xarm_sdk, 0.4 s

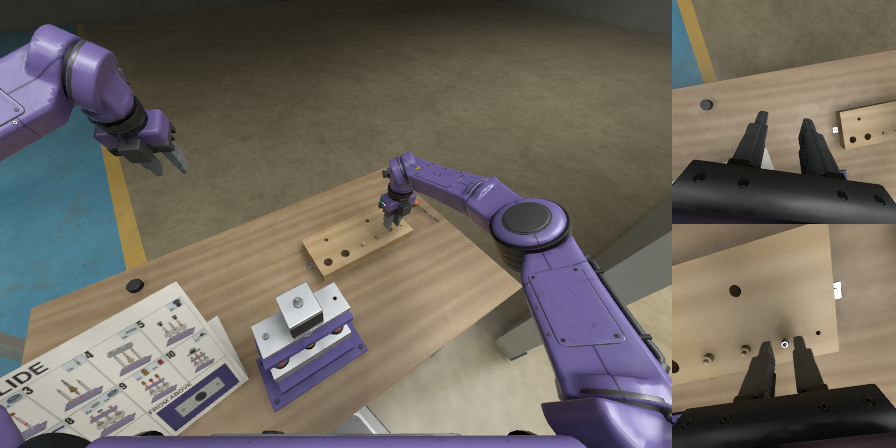R 655 -178 79, 0 0 -100, 46 -89 0, 24. L 546 331 384, 34 6 -94, 17 -99 0, 38. Base. Head 0 50. Camera 127 0 701, 64 0 -77, 0 -100 0
right.set_servo_cartesian([654.9, -178.2, 78.9, -180.0, 0.1, 27.1])
right.set_gripper_position(221)
left.set_servo_cartesian([546.0, 331.5, 383.8, -179.8, -20.3, 9.7])
left.set_gripper_position(345)
base.move(0.0, 0.0, 0.0)
head.move(-0.1, 50.0)

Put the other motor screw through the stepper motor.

right.set_servo_cartesian([653.3, -180.5, 61.5, -180.2, -0.3, 27.1])
left.set_servo_cartesian([545.9, 331.7, 384.0, -179.8, -20.2, 9.7])
base.move(0.1, 0.0, 0.0)
